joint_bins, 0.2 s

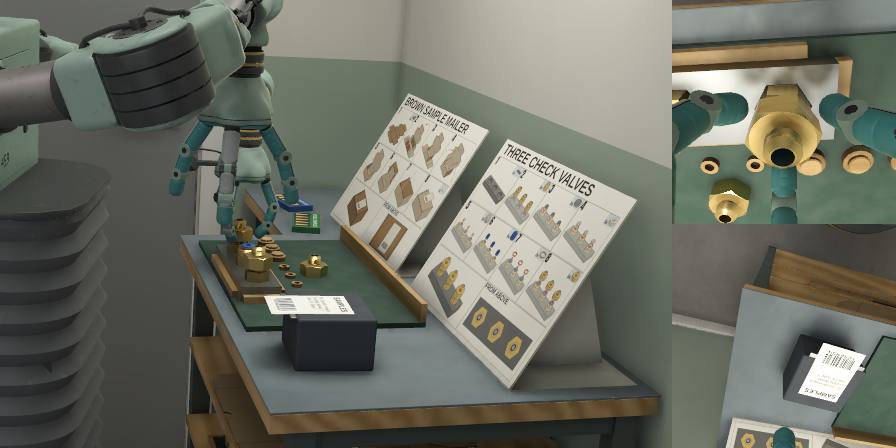R joints 105 35 -80 117 -114 125 130, 403 -135 256, 0 0 -100, 0 100 0, 142, tips 0 -82 147, 71 41 147, -71 41 147. L joints 77 77 -82 118 -128 105 140, 380 408 70, 0 0 -100, -67 75 0, 50, tips 0 33 147, 29 -17 147, -28 -16 147. Torso joints 323. Base. Camera 502 -1451 572, 2 97 -25, 100 0 7

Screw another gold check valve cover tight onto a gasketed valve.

128 128 128 128 128 128 128 255 128 128 128 128 128 128 128 128 128 128 128 128 128 128 128 128 78 128 125 128 124 130 128 131 130 128 128 128 128 128
